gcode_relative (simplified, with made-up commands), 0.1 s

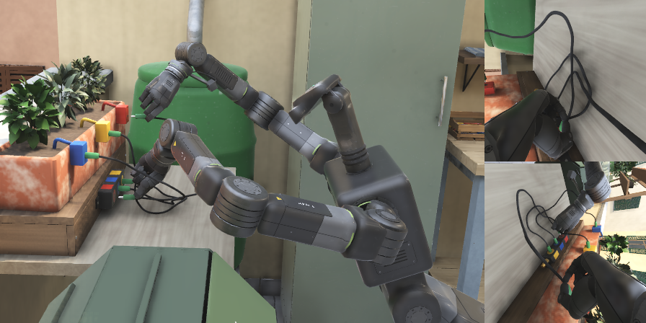R 680 -238 184, 62 -15 -77, 6 99 -14, 0, tips 18 37 107, 19 52 108, 6 45 63, -10 43 56, -22 42 51. L 675 -3 37, 63 21 -75, -1 97 26, 0, tips 18 -38 107, 19 -52 109, 6 -45 62, -10 -43 56, -22 -42 51. Base. Camera 425 1451 600, -1 -95 -30, -100 0 4

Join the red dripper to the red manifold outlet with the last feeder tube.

T1 G91 G1 X3.6 Y-0.2 Z0.2
T2 G91 G1 X3.6 Y0.1 Z-0.2 A0.1 B-0.4 C0.3 S0.3
